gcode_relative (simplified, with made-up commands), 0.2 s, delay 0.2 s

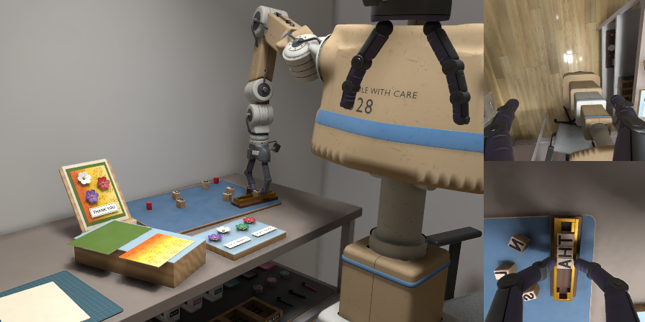R -57 -519 50, 0 0 -100, 9 100 0, 25, tips 0 -20 146, 0 21 146. L 440 212 437, 0 0 -100, 0 -100 0, 126, tips 0 75 146, 0 -74 147. Base. Camera 975 509 511, -66 -71 -25, -73 68 2

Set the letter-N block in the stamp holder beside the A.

T1 G91 G1 X-4.0 Y-9.6 Z8.6 A0.0 B0.1 C-4.5 S38.8
